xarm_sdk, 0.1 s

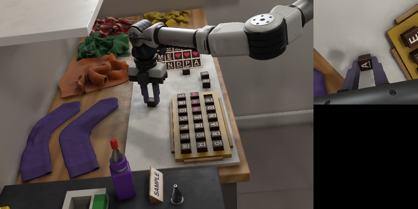R 806 154 35, 0 1 -100, -99 15 0, 25. Camera 485 1137 671, 25 -81 -54, -97 -22 -12
arm.set_servo_cartesian([806.3, 153.6, 35.1, 179.9, 0.4, -98.7])
arm.set_gripper_position(196)

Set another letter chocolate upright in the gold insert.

arm.set_servo_cartesian([806.4, 153.6, 36.6, 179.9, 0.4, -98.7])
arm.set_gripper_position(173)
